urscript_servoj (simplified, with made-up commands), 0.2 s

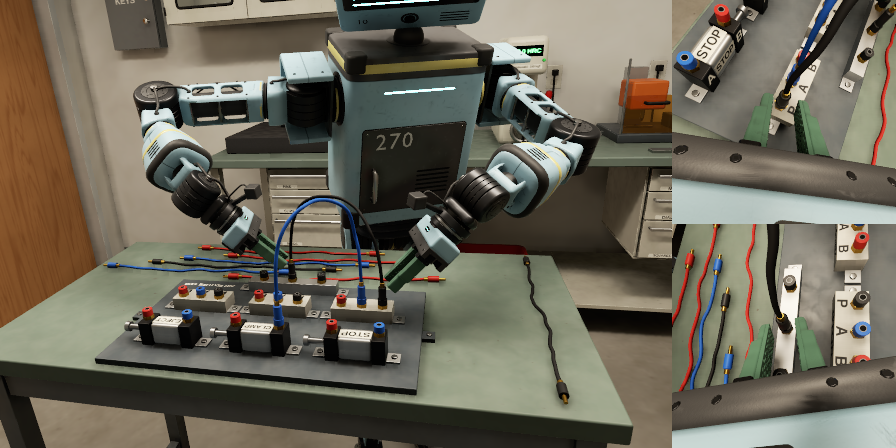R joints 81 99 -93 119 -49 50 -89, 302 -366 87, 12 70 -71, 99 -17 0, 25. L joints 89 2 -87 69 -77 50 -45, 474 -183 91, -12 -70 -70, -98 18 0, 25. Torso joints 478. Base. Camera 1205 -428 478, -92 19 -34, 22 97 -6
right: servoj([1.4172, 1.7303, -1.6229, 2.0705, -0.8467, 0.8674, -1.5466])
right: rq_move(198)
left: servoj([1.5549, 0.0330, -1.5190, 1.2009, -1.3406, 0.8669, -0.7939])
left: rq_move(198)
set_torso([0.478])
set_base([0.000, 0.000, 0.0000])

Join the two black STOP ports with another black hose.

right: servoj([1.5208, 1.7659, -1.5704, 2.0939, -0.9070, 1.0166, -1.4392])
left: servoj([1.6682, 0.0505, -1.5544, 1.2852, -1.3421, 0.8816, -0.6379])
set_base([0.000, 0.000, -0.0003])
